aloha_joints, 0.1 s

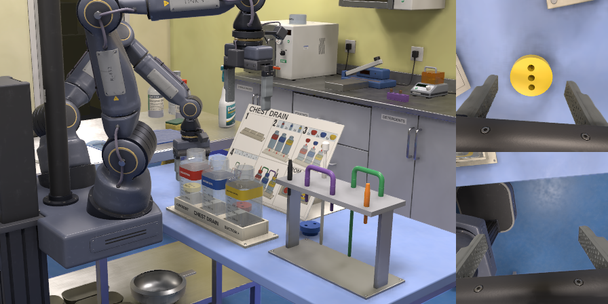R joints 45 -19 10 92 -13 95 -38, 227 -430 1270, 0 0 -100, 0 -100 0, 110. L joints 3 48 15 98 -44 47 -64, 485 137 911, 0 -1 -100, -96 26 0, 80. Torso joints 588. Base. Camera -694 -1498 1534, 61 75 -26, 78 -63 1
[0.053, 0.843, 0.259, 1.705, -0.767, 0.821, -1.118, 0.73, 0.789, -0.335, 0.169, 1.602, -0.228, 1.659, -0.668, 1.00, 0.588, 0.000, 0.000, 0.000]

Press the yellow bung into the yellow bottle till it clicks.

[0.052, 0.878, 0.242, 1.699, -0.786, 0.791, -1.106, 0.73, 0.789, -0.335, 0.169, 1.602, -0.228, 1.659, -0.667, 1.00, 0.588, 0.000, 0.000, 0.000]
